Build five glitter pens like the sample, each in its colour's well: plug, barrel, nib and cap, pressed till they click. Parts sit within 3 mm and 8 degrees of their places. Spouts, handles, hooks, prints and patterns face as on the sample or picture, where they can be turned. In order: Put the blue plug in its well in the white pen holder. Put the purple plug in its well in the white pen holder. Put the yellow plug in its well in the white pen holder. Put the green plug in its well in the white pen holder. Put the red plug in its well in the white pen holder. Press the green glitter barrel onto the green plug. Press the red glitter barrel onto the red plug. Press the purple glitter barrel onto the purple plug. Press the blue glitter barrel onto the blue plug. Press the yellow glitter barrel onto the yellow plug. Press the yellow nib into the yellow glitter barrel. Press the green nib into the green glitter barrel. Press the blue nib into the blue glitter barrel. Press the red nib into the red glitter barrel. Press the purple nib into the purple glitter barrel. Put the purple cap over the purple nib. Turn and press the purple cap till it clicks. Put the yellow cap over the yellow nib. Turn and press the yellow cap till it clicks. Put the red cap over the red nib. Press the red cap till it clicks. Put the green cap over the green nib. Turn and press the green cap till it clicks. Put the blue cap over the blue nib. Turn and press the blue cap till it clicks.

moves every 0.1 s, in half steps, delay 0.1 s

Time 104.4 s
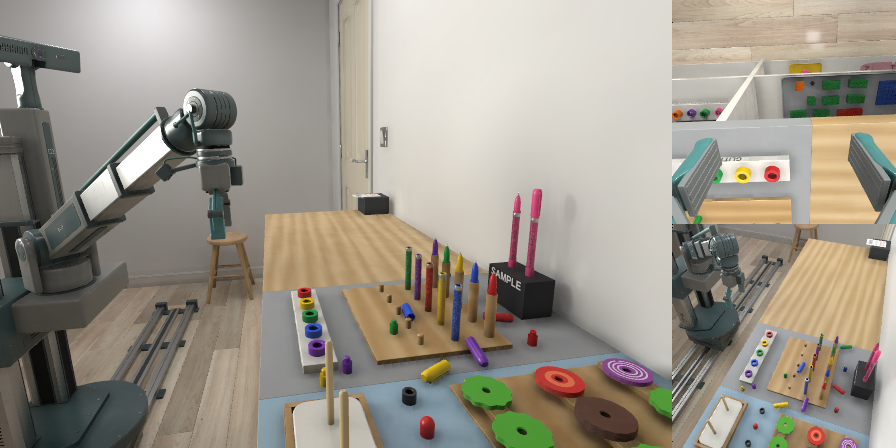C513 R446542428501600500484501599096e427496440

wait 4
R500502500e500500500
hold
Re499498502
Re497498501
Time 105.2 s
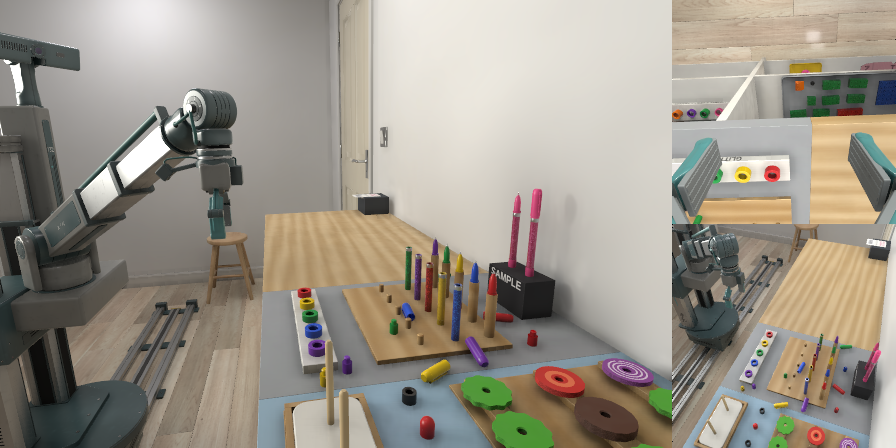C513 R446542428501600499484501599096e426496440

Re499496502
Re499496502
Re499496502
Re499496502
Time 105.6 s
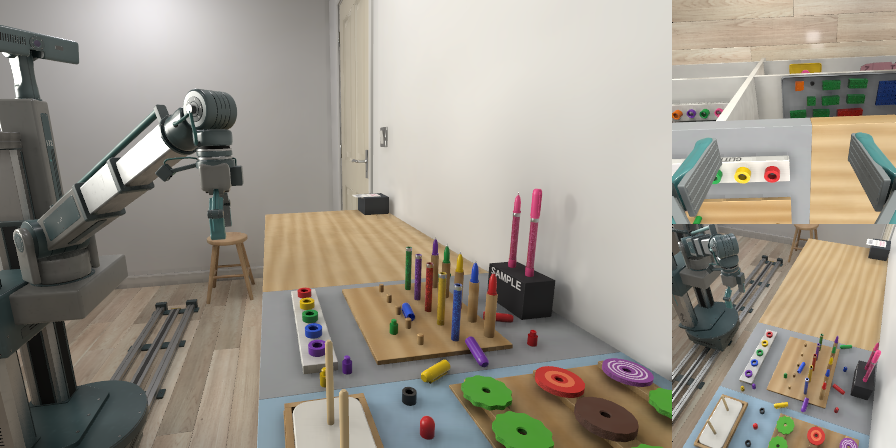C513 R446542428501600499484501599096e426495441

Re499496502
Re497494501
Re497494501
Re497494501
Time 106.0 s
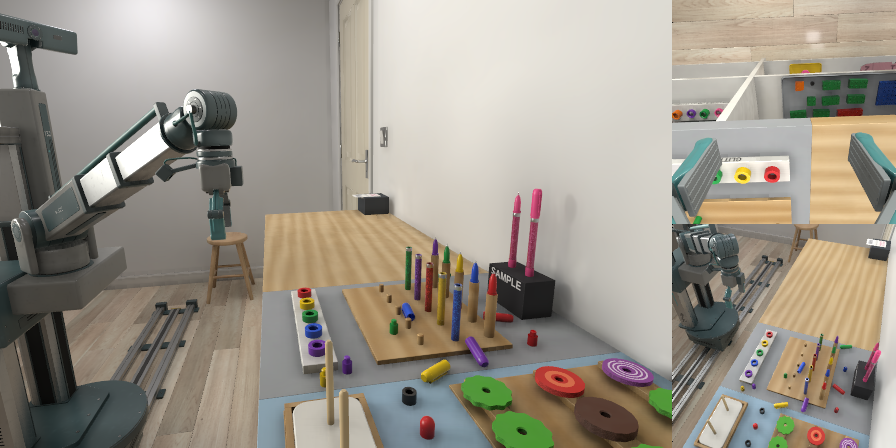C513 R446542428501600500484501599096e426494441

Re497494501
Re497494501
Re499494502
Re499494502
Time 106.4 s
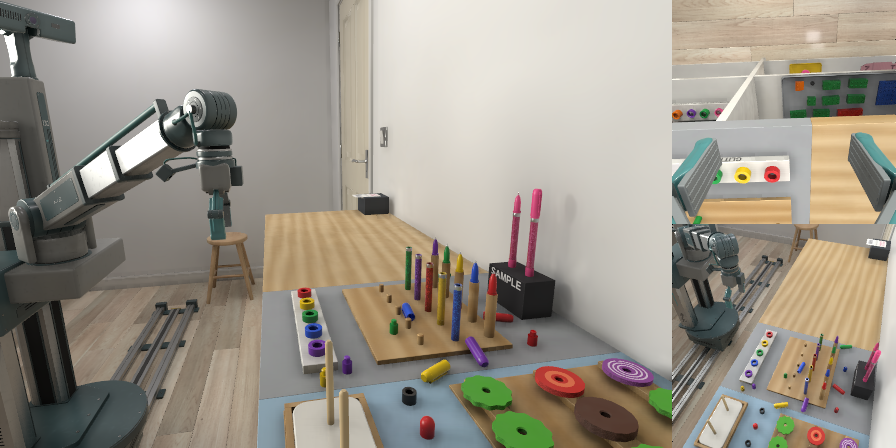C513 R446542428501600500484501599096e426493441

Re499494502
Re499494502
Re497494501
Re497492501
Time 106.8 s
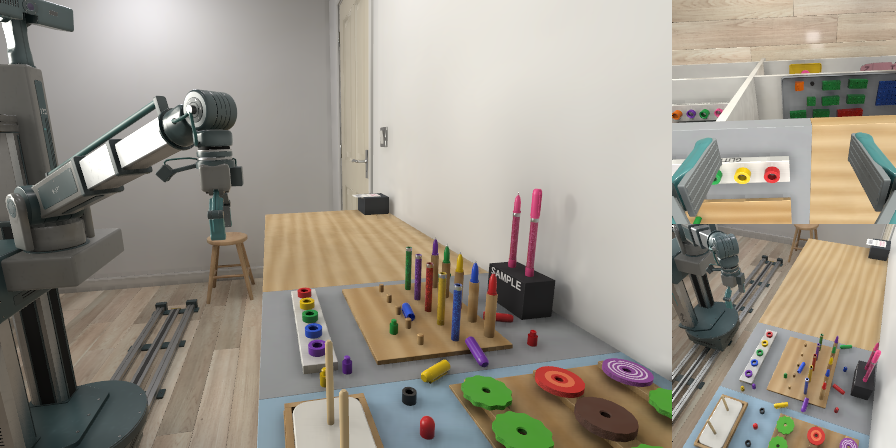C513 R446542428501600500484501599096e425492441

Re499494502
Re498494499
Re499492502
Re499492502
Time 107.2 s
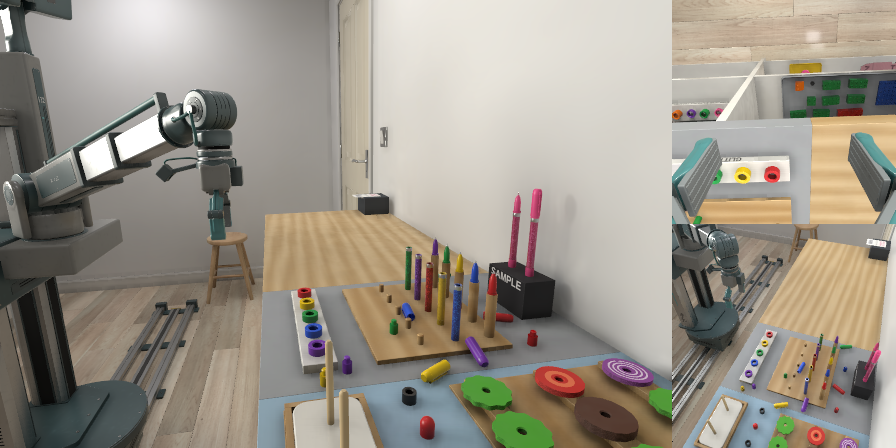C513 R446542428501600500484501599096e425491441

Re499492502
Re499492502
Re499494502
R500498500e497492501
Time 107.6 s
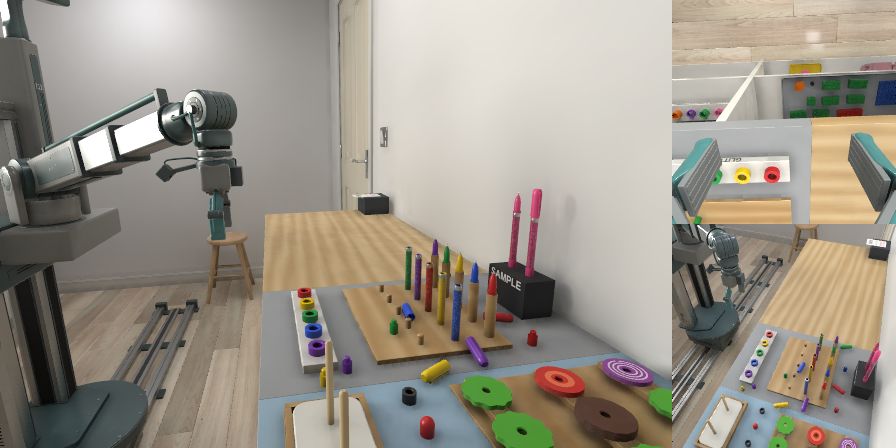C513 R446542428501600500484501599096e425490441

Re500496500
Re498494499
Re499494502
hold
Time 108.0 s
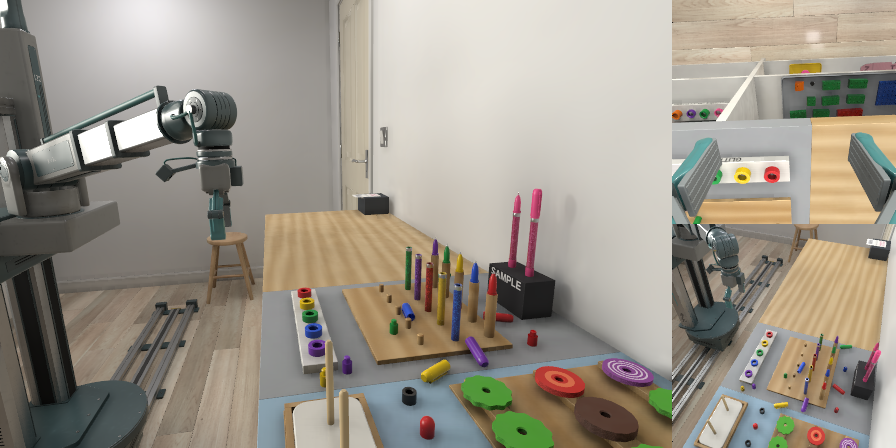C513 R446542428501600500484501599096e425489441

Re500498500
hold
R500498500
hold
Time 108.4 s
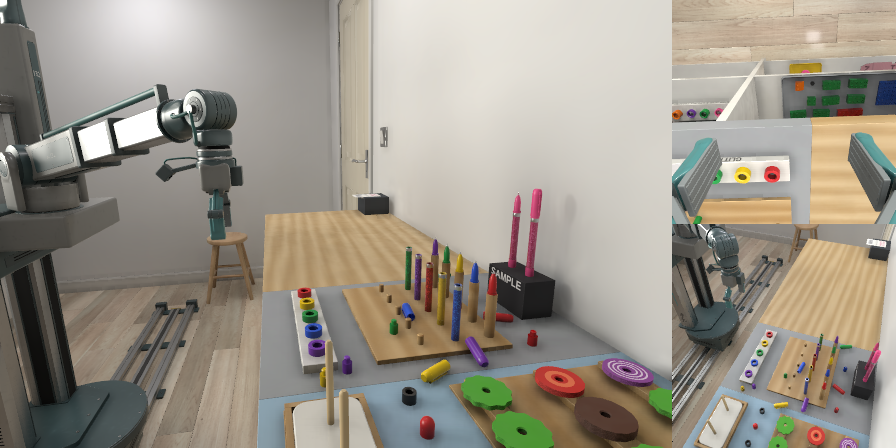C513 R446542428501600500484501599096e425489442

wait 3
R501498503
B500499500
R500500504 B500498500
R499500506 B500497500
R499500506 B500497500
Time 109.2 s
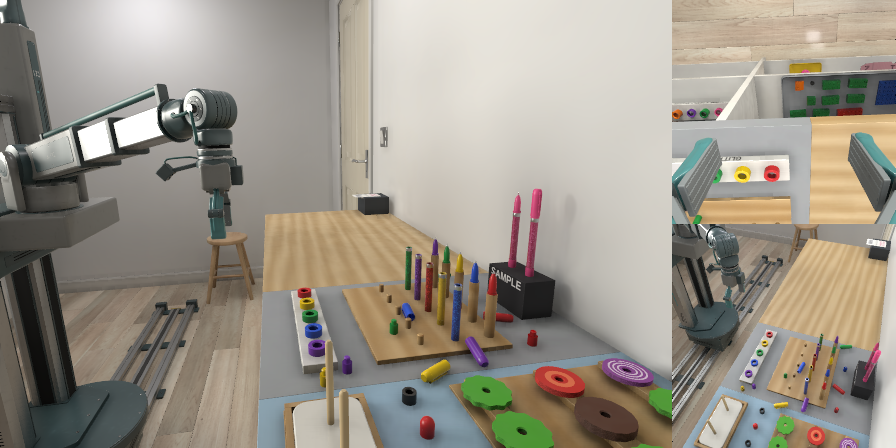C513 R446542428501600499484501599096e425489441

R498500508 B500497500
R498500508 B500497500
R497500510 B500496500
R499500511 B500495500
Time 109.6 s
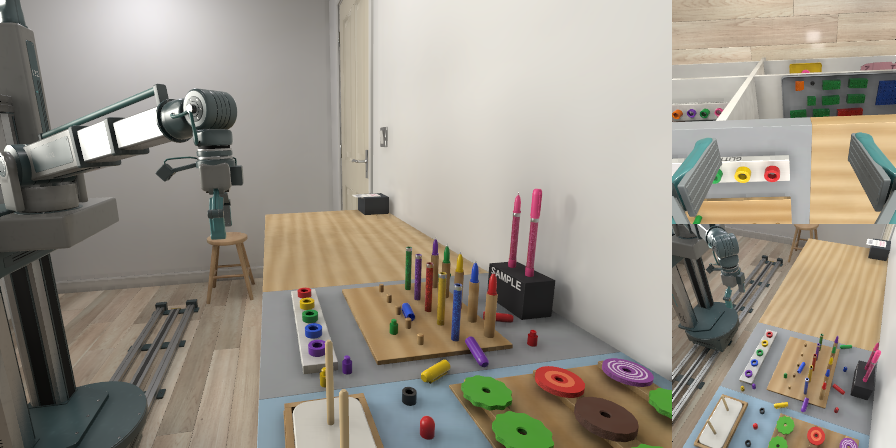C513 R446542428501600499484501599096e425489441

R498500512 B500495500
R498500512 B500494500
R497500514 B500494500
R498500515 B500494500
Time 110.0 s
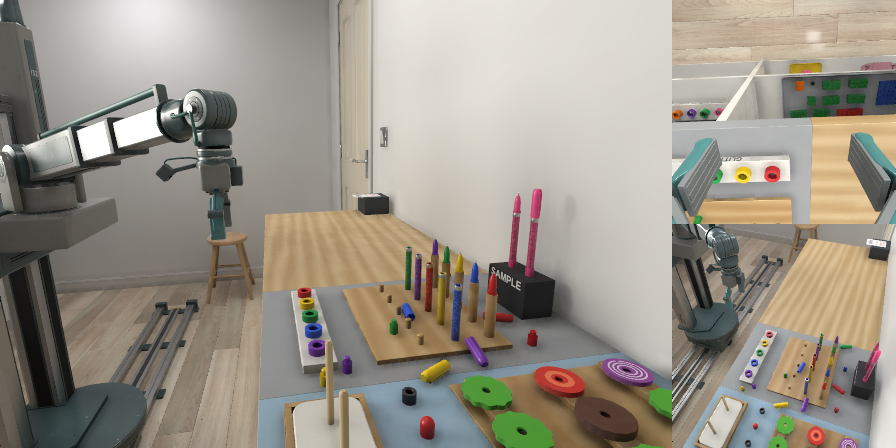C513 R446542428501600499484501599096e424489441

R498500517 B500493500
R498498520 B500492500
R497500519 B500492500
R496500520 B500492499
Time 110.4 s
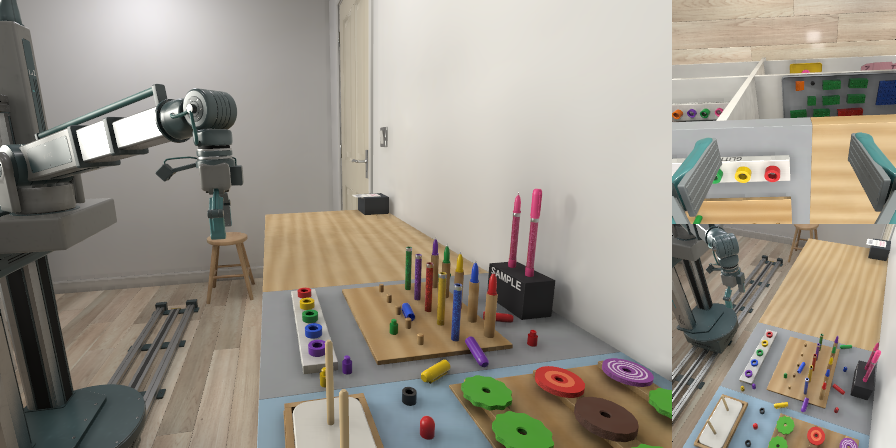C513 R446542428501600499484501599096e424489441

R496500523 B500492499
R496500523 B500491500
R496500523 B500490500
R495500525 B500490500
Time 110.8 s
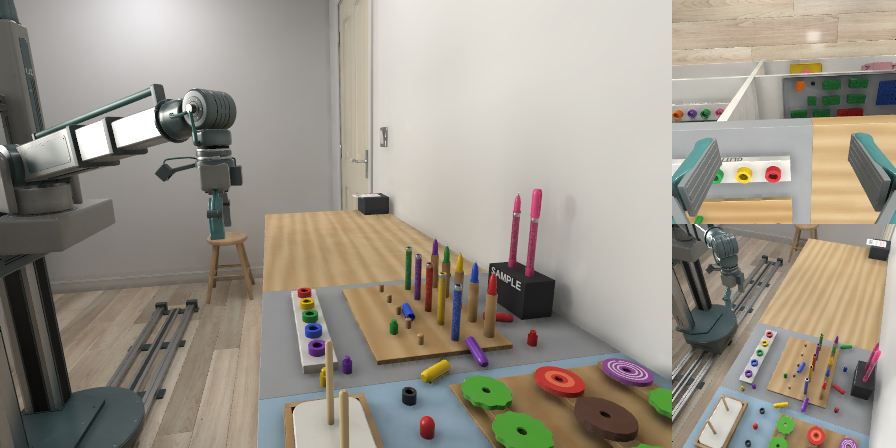C513 R446542428501600499484501599096e424489440

R495500525 B500490500
R495500525 B500489500
R496500528 B500489500
R496500528 B500488500
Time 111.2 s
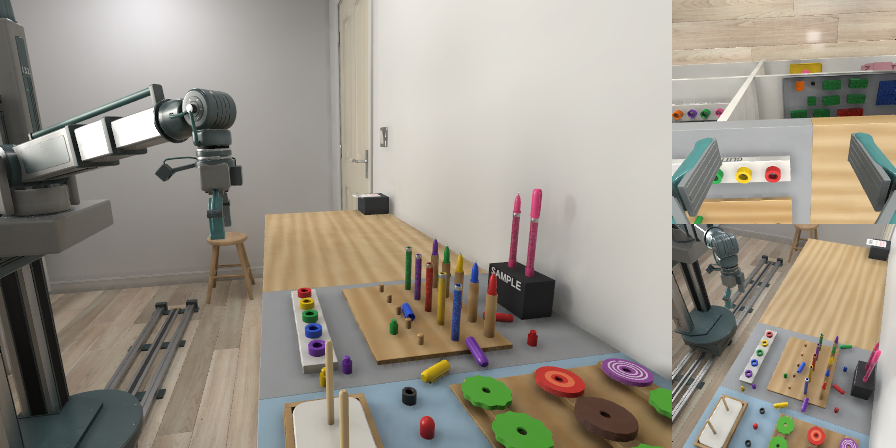C513 R446542428501600499484501599096e424489440

R495500529 B500488500
R495500529 B500488500
R494500531 B500488499
R495500534 B501487499
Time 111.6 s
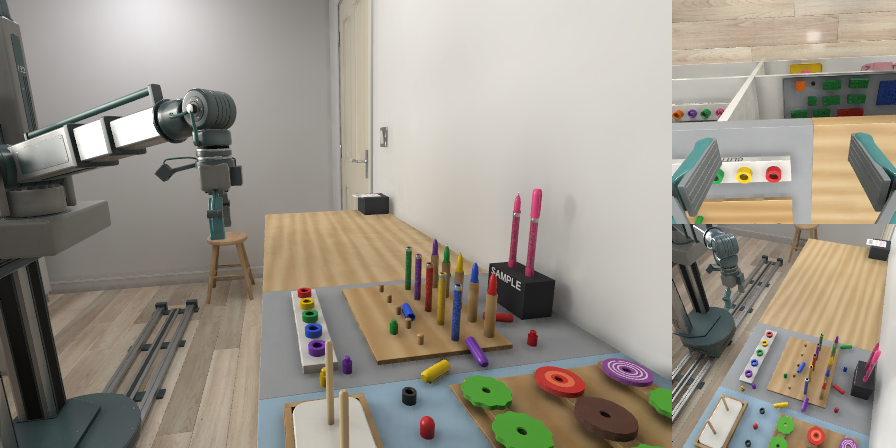C513 R446542427501600499484501599096e423489439

R495500534 B501486500
R496500532 B500486500
R492498535 B499486500
R494498536 B500486500
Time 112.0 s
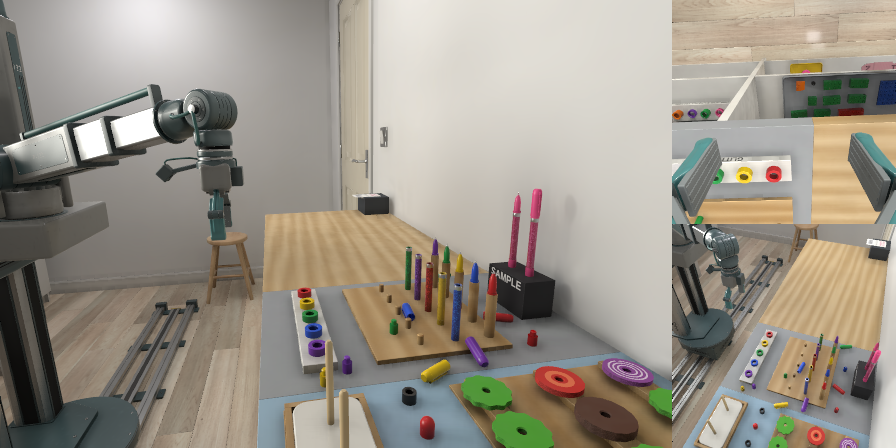C513 R446542427501600499484501599096e423489438

R496500537 B501485500
R496502537 B500485500
R493500537 B500485499
R490498538 B500485499
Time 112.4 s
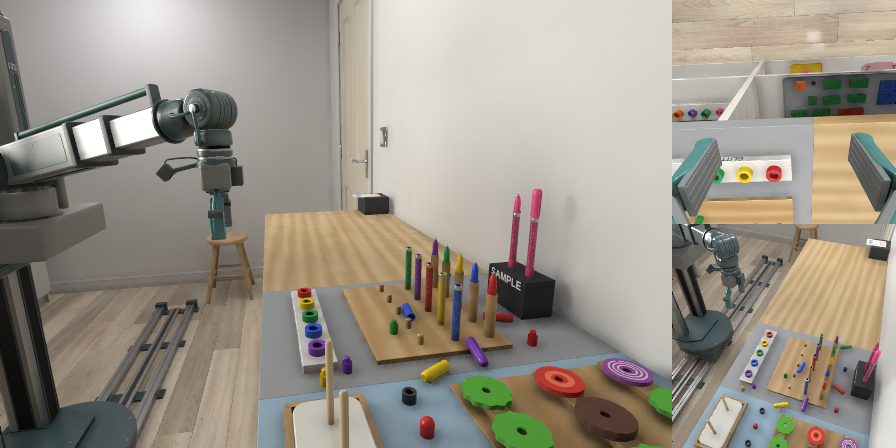C513 R446542427501600499484501599096e423489438

R496500541 B500484500
R492500539 B500483500
R492500539 B500483500
R494502540 B500484500
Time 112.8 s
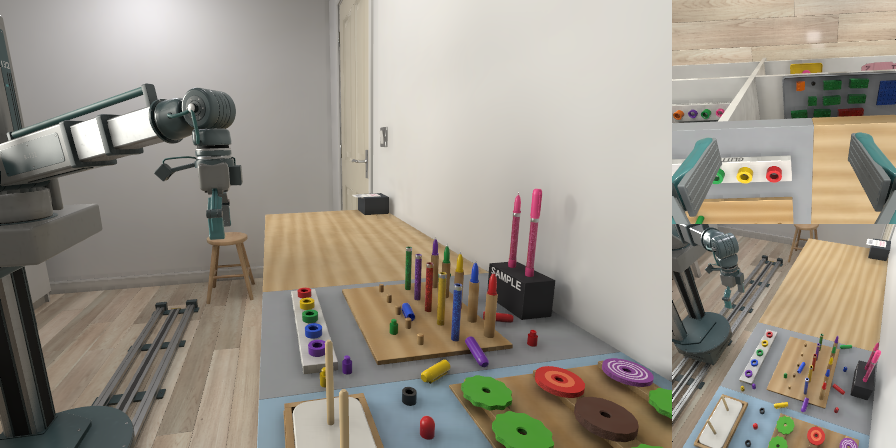C513 R446542427501600499484501599096e422489437

R493500542 B500484500
R495500543 B500483499
R493500542 B501482499
R495500543 B501482500
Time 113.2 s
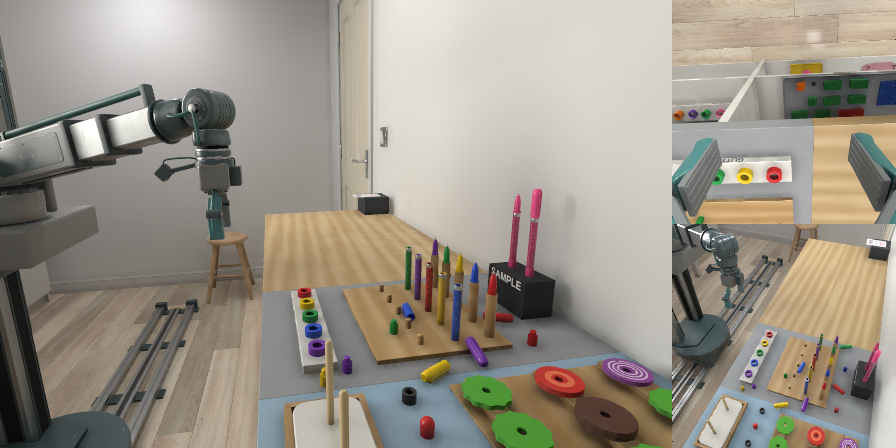C513 R446542427501600499484501599096e422489436

R494500544 B500483500
R491498545 B500483500
R491500545 B500482500
R494502544 B500481500
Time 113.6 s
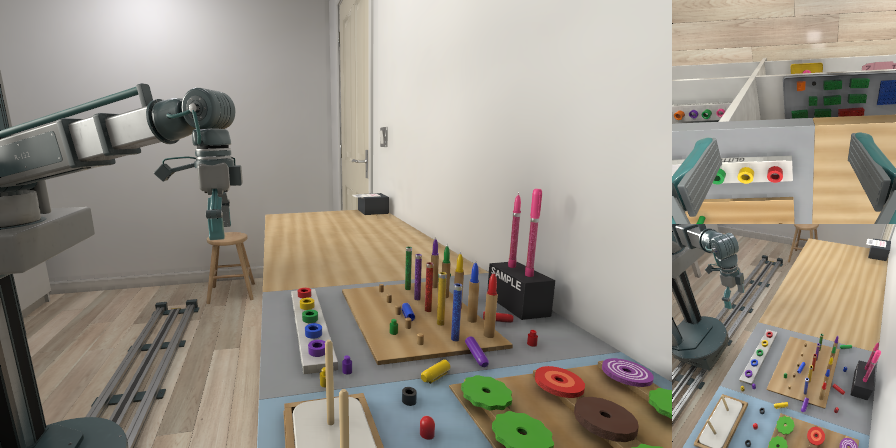C513 R446542427501600499484501599096e422489435

R492500544 B500482499
R493500546 B500482499
R493500546 B500482500
R493500546 B500481500
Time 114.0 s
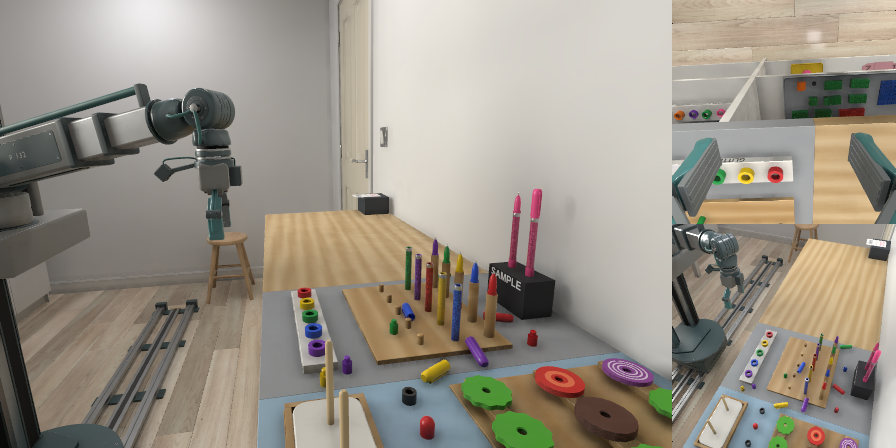C513 R446542427501600499485501599096e422489434

R493500546 B500481500
R493500546 B501481500
R493500546 B501481500
R493500546 B500481499
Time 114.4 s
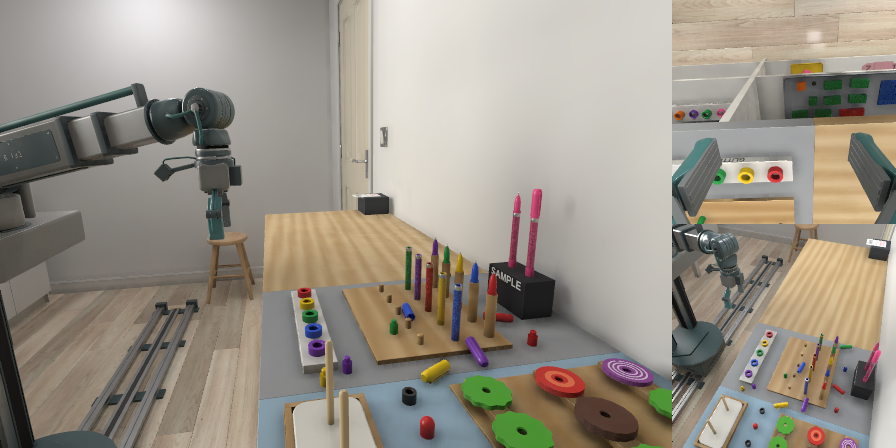C513 R446542427501600499485501599096e422489432

R491500545 B500482499
R492500548 B500482500
R494502547 B500481500
R493500546 B500481500
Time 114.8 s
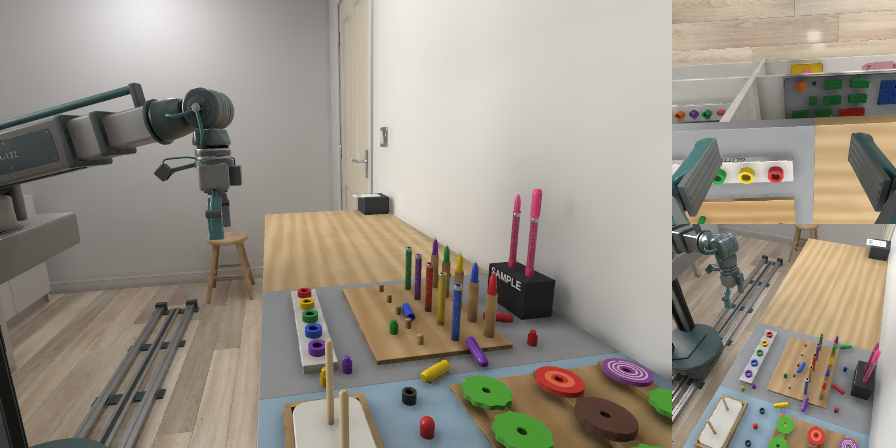C513 R446542427501600499485501599096e421490431

R492500544 B500481500
R492500548 B501481500
R492500548 B501481499
R494500547 B500481499
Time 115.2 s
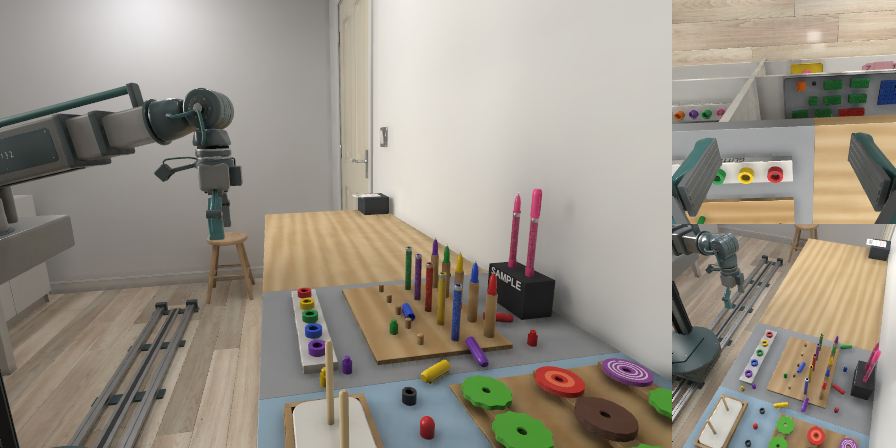C513 R446542427501600499485501599096e421490430

R493498546 B500482500
R491500545 B500482500
R494502544 B500482500
R491500545 B500481499
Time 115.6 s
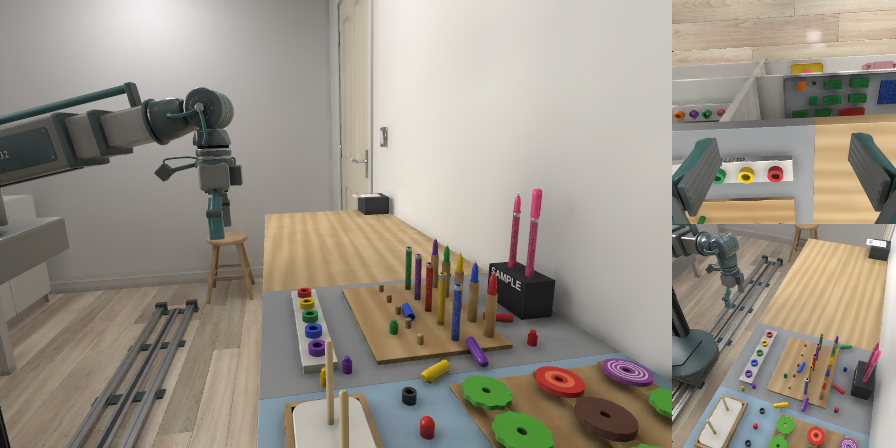C513 R446542427501600499485501599096e421490429

R494500544 B500481500
R493500546 B501482500
R494500544 B501482500
R495500545 B500482499
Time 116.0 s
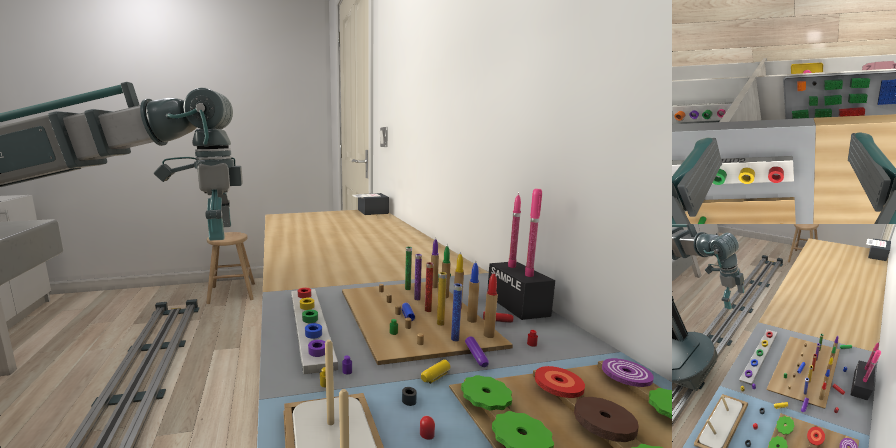C513 R446542427501600499485501599096e421490427

R493498542 B500482499
R492500544 B500483500
R494500544 B500483500
R492500544 B500483500
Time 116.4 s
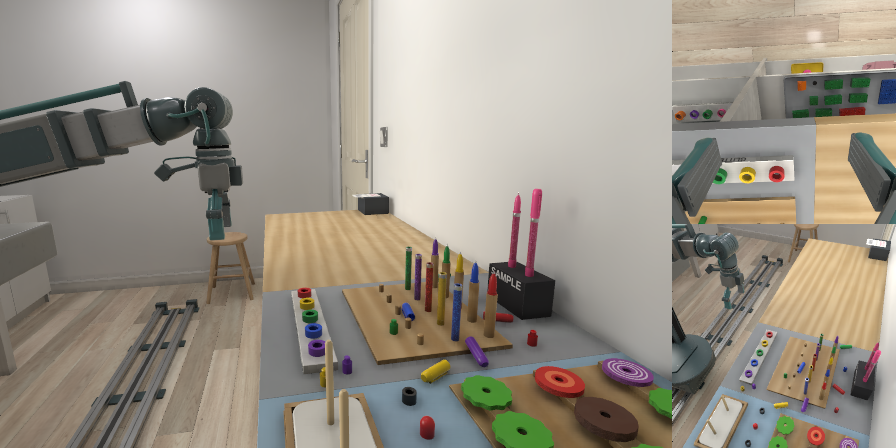C513 R446542427501600499485501599096e421490426

R494500540 B501483500
R494500540 B501484500
R496500541 B500484500
R494500540 B500484499
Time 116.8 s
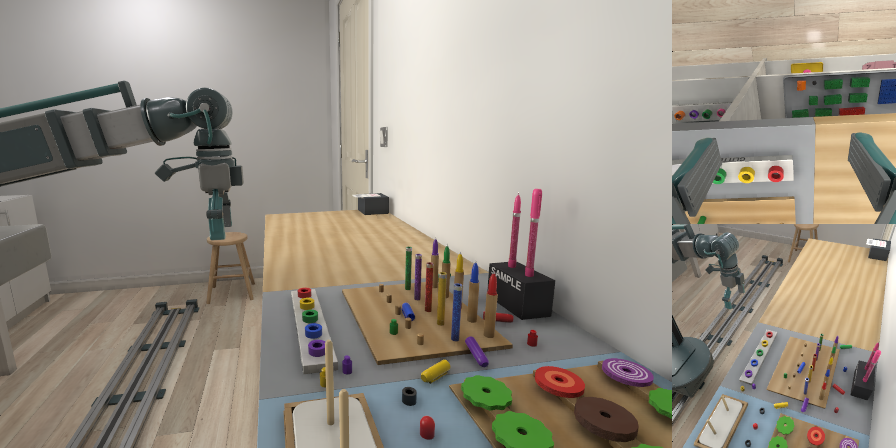C513 R446542427501600499485501599096e421490425

R494500540 B500484499
R495502538 B500484500
R492498539 B500484500
R493500537 B501485500
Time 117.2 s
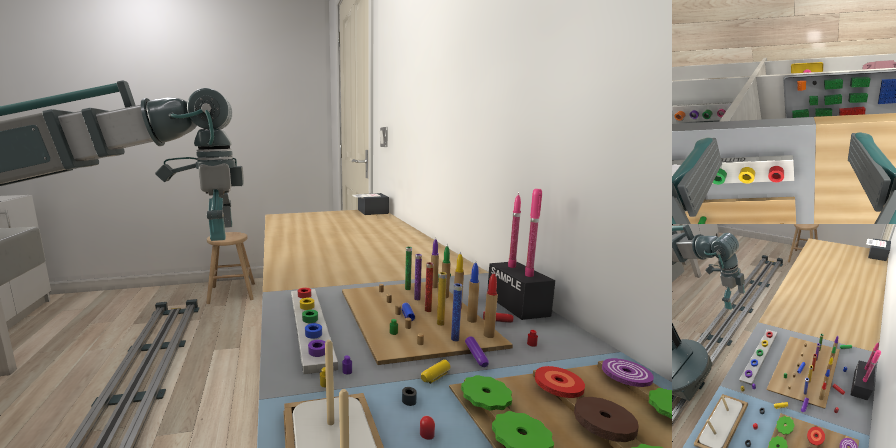C513 R446542427501600499485501599096e422490423

R496500537 B501486500
R495500538 B500486500
R494500536 B500486500
R493500533 B500486499
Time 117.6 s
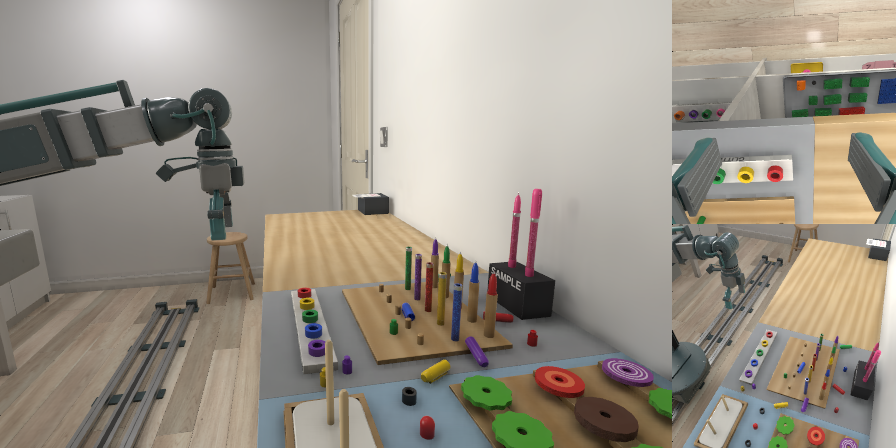C513 R446542427501600499485501599096e422490423

R497502535 B500486499
R493498533 B500487500
R496500532 B500487500
R496500532 B500488500
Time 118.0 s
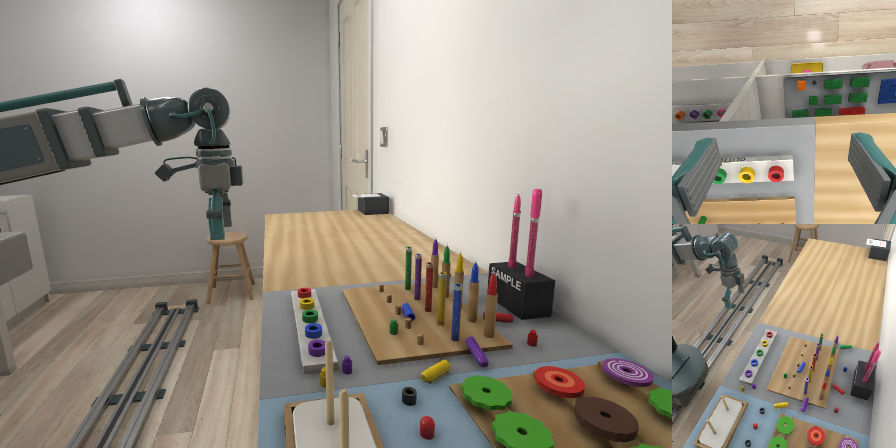C513 R446542427501600499485501599096e422490422

R495500529 B501488500
R496500528 B501488500
R496500528 B500489500
R494500527 B500489500
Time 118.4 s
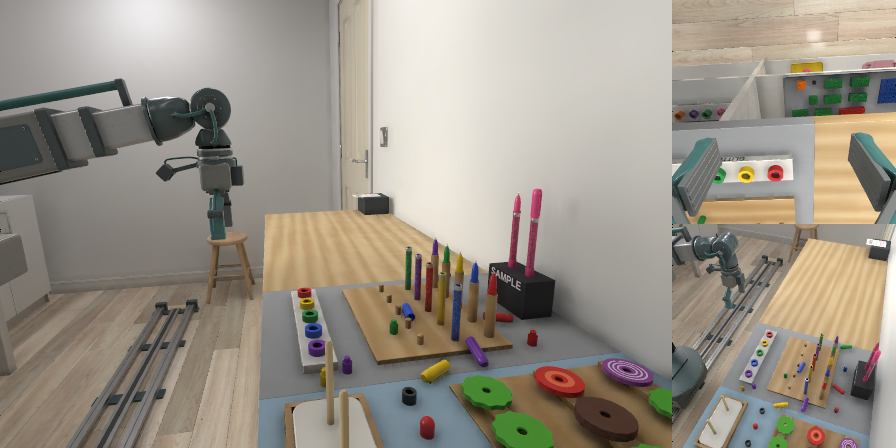C513 R447542427501600499485501599096e423490421

R494500527 B500490500
R497502526 B500490499
R496500523 B500491499
R496500523 B500491500
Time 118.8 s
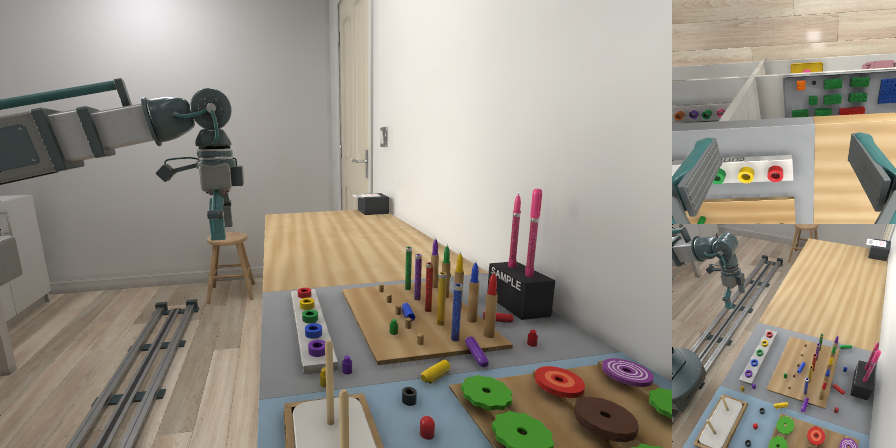C513 R446542427501600499486501599096e423490420

R497500521 B500491500
R497500521 B501491500
R497500521 B501492500
R498500520 B500493500
